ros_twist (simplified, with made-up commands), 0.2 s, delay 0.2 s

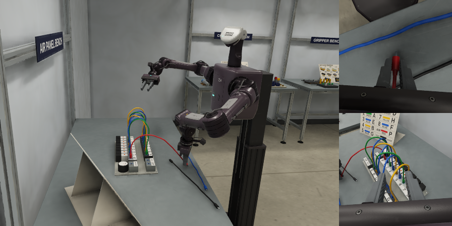R 498 -309 346, 44 76 -47, 87 -50 0, 33. L 315 90 26, -5 -16 -99, 42 89 -17, 13. Base. Camera 705 1451 742, -20 -93 -30, -98 19 5

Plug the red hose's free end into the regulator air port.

right_twist: {linear: {x: 0.000, y: 0.000, z: 0.000}, angular: {x: 0.00, y: 0.00, z: 0.00}}
right_gripper: {position: 0.033}
left_twist: {linear: {x: 0.018, y: 0.000, z: 0.042}, angular: {x: 0.00, y: 0.00, z: 0.00}}
left_gripper: {position: 0.000}
cmd_vel: {linear: {x: 0.000, y: 0.000}, angular: {z: 0.00}}
